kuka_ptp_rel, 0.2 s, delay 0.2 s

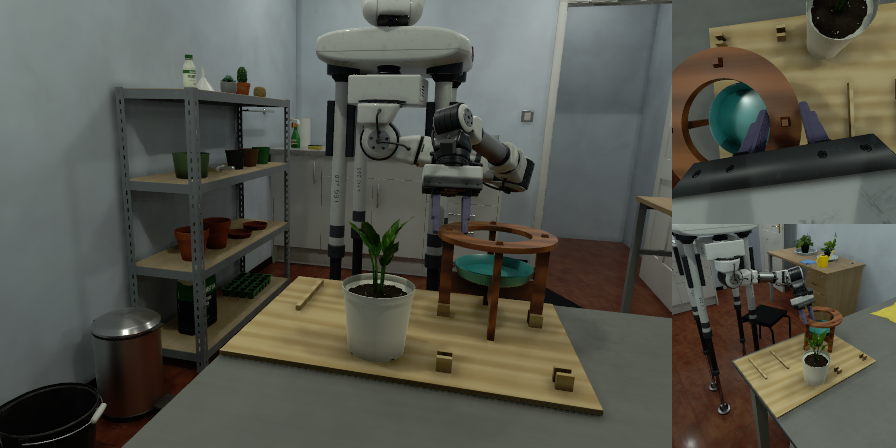R joints -96 77 74 130 -73 -89 142, 641 226 192, 45 7 -89, 18 -98 1, 42. Torso joints 606. Camera 1553 271 390, -93 -28 -22, -29 96 2

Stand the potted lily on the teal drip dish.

PTP_REL {A1 -0.04, A2 0.18, A3 -0.34, A4 0.13, A5 -0.36, A6 -0.19, A7 -0.09}
GRIP(58.2)
